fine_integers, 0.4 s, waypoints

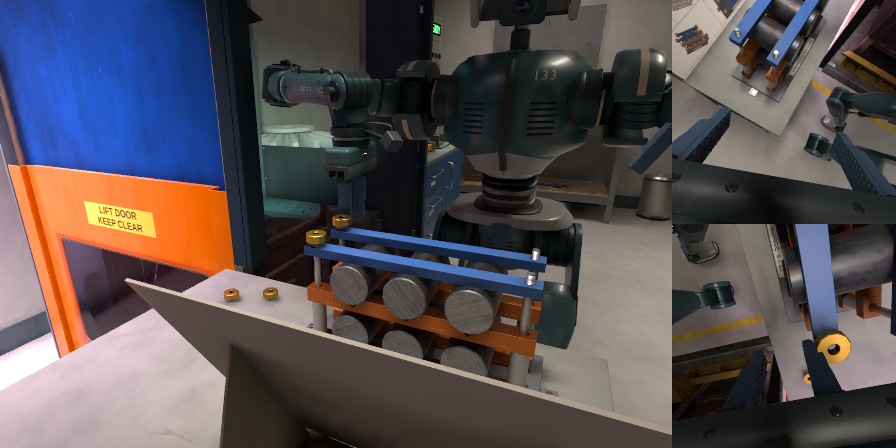R 413 -208 204, 0 1 -100, 100 -1 0, 40. L 384 227 304, 17 -53 -83, -95 -31 0, 110. Base. Camera 1044 106 417, -83 -46 -31, -48 88 -2
41318,-20842,20417,-22220,-22097,-42,3980,38388,22731,30433,22038,-15971,6648,11000,0,0,0

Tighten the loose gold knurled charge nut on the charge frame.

43407,-18019,20356,-22197,-22096,-55,3980,38409,22738,30432,22034,-15971,6651,11000,5,7,2
